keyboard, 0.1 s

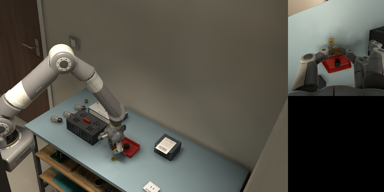R -59 1197 1150, -3 100 6, -59 -7 81, 17, tips 0 -22 176, 30 105 172, 0 19 177, -30 103 172. Base. Camera 1272, 5 58 81, 100 -9 0

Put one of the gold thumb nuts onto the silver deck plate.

> a2 r11 w23 q3 x15 ring 0 -2 0
